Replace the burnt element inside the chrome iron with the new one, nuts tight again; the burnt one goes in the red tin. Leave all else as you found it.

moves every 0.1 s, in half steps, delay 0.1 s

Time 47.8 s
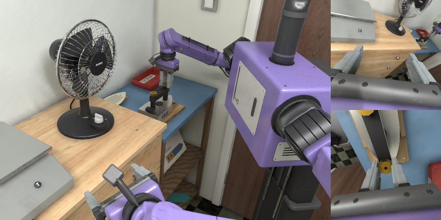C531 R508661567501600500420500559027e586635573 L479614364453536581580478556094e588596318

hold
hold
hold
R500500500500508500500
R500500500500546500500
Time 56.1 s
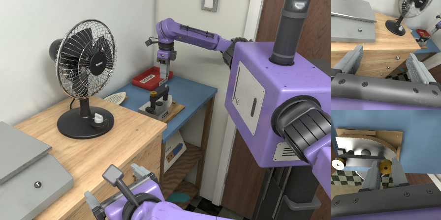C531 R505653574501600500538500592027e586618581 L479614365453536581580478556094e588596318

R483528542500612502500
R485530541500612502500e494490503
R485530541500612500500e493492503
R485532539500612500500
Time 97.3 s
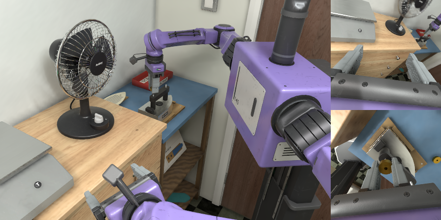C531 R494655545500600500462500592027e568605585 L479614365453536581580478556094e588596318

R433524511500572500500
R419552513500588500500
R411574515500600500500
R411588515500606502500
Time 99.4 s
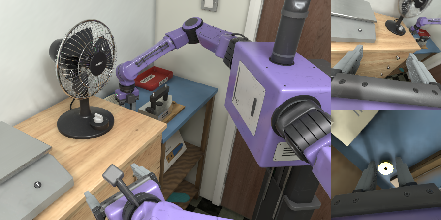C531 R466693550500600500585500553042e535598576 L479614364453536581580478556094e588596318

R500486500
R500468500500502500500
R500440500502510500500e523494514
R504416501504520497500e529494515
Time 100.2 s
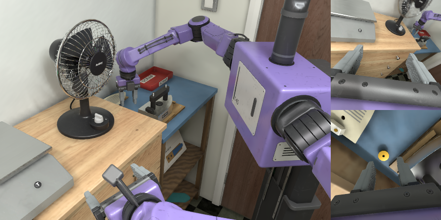C531 R468674550501600503594498534047e541596579 L479614364454536581580478556094e588596318

R579394510513576495500
R594404511514578497507
R606418513516578499500
R612430514516576499500
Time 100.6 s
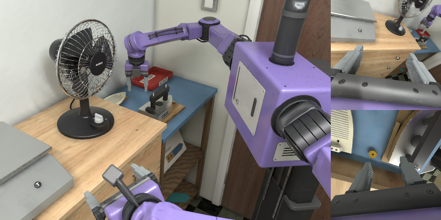C531 R479658551504600508600496494060e551597583 L479614364454536581580478556094e588596318

R610448514514570499500
R600468512514562499500
R575490508510548500500
R548508505508534500503
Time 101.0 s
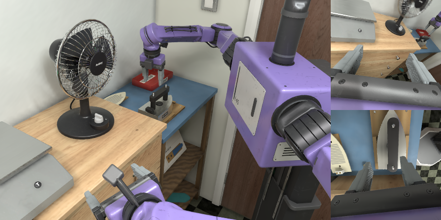C531 R496650553507599513591499458060e564604585 L479614364454536581580478556094e588596318

R525512503504520499500
hold
hold
hold
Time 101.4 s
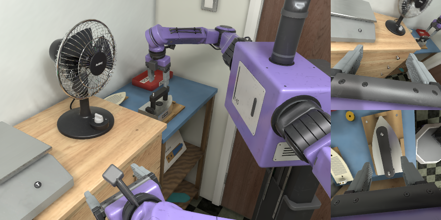C531 R500651554509599515586500448063e569606585 L479614364454536581580478556094e588596318

hold
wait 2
R500512502500500500497
R503528506
R506556509500498500496
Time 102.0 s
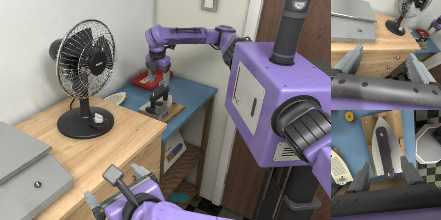C531 R500651554509599515585500448060e569606585 L479614364453536581580478556094e588596318

R509576515
R509584515
R508578513
R506562509
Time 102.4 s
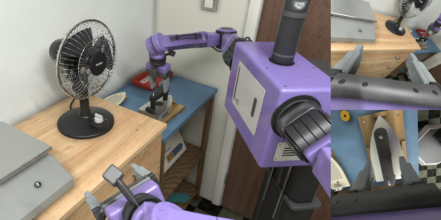C531 R501661555509599515586500449056e571608585 L479614364453536581580478556094e588596318

R505546507
hold
hold
hold
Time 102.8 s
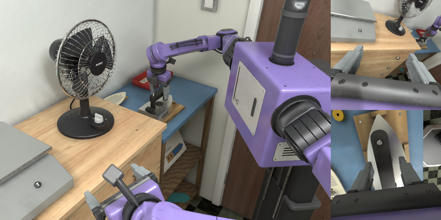C531 R502670557509599515586500449056e573609584 L479614364453536581580478556094e588596318

R500502500
hold
R500500500500500500460
R500500500500500500460
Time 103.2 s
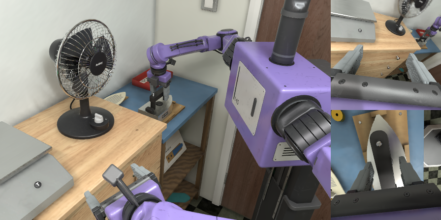C531 R502670557509599515586500449055e573610584 L479614364453536581580478556094e588596318

R500500500500500500460
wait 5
R500490500
R500478500
R500456500
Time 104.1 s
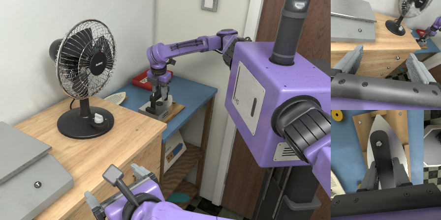C531 R502670557509599515586500449032e573610584 L479614365453536581580478556094e588596318

R500438500
R500422500
R500414500
R500410500
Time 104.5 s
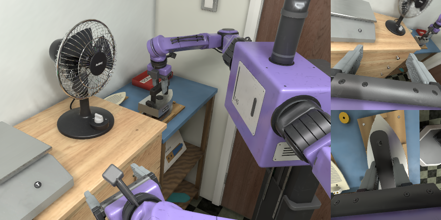C531 R502661557509599515586500449032e573609584 L479614365453536581580478556094e588596318

R500410498
R500408498
R500412498
R500422500
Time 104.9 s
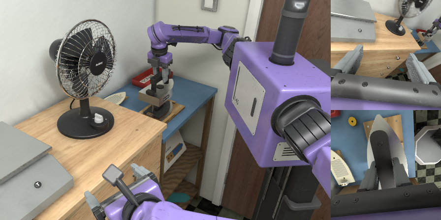C531 R502647557509599515586500449032e572606585 L478614365454536581580478556094e588596318

R500440500
R500462500
R500480500
hold
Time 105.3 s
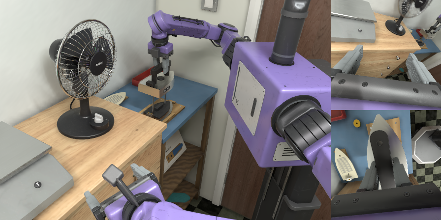C531 R502638557509599515586500449032e570604585 L479614365454536581580478556094e588596318

hold
hold
R503488507
R508480519500502500500
R519476547500506500500
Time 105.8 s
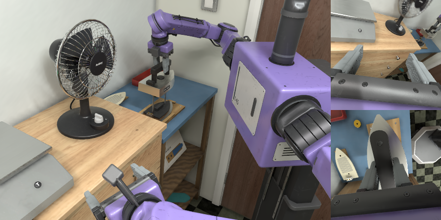C531 R502637557509599515586500449032e570603585 L478614365453536581580478556094e588596318

R531478578500508500500e555498498
R542488606500510500500e580496495
R552496625500512500500e586490490
R556504636500514500500e585490486
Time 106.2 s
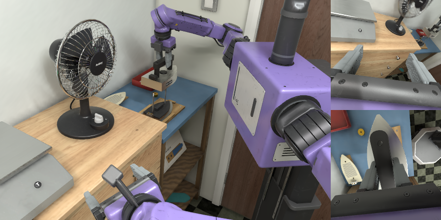C531 R506634567509599514584500446032e577604585 L478614364454536581580478556094e588596318

R557510640502514500500e576498484
R554520638502514500500e566510484
R554532634502514500500
R550548625500514500500
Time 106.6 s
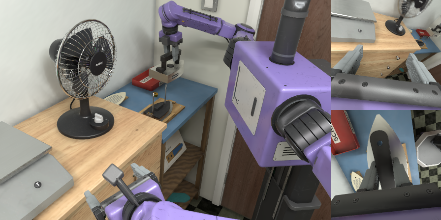C531 R514636588511599513580499440032e589603583 L479614365454536581580478556094e588596318

R546562615500512500500
R541584600500512500500
R534604585502512500500
R527620566502512500500e506578479
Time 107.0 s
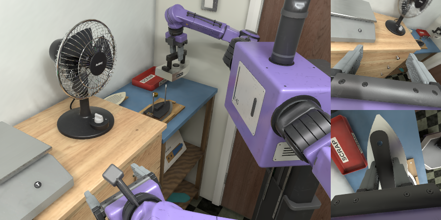C531 R521644606511599512576499434032e594610580 L479614365454536581580478556094e588596318

R519630547502512502500e500576478
R511622528500510502500e500568478
R505604513500508502500e499550482
R501576504e497536486
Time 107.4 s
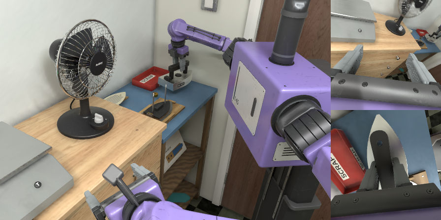C531 R525663616512599512571500429032e595621577 L479614365453536581580478556094e588596318

R498552500e496524491
R498532498500502500500
R498520498
hold
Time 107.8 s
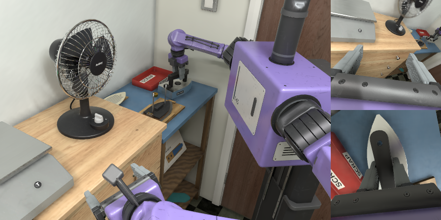C531 R526674617512599512569500428032e595626575 L479614365453536581580478556094e588596318

R500504498500500500524
hold
hold
hold
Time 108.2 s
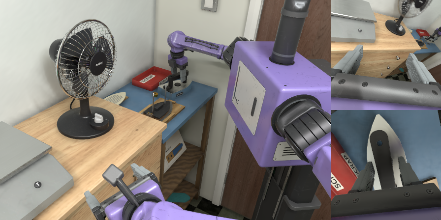C531 R526675616513599512569500428056e595626575 L479614364453536581580478556094e588596318

hold
hold
R500486500
R500470500
R500442500
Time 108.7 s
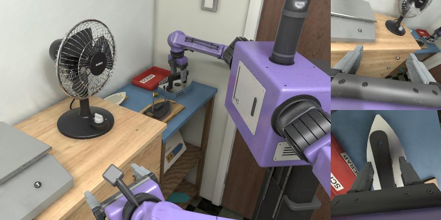C531 R526674616513599512569500428056e595626575 L479614365453536581580478556094e588596318

R497422496500498500497e500472512
R493414483498496502500
R485418462496492503494
R473430430494490503500
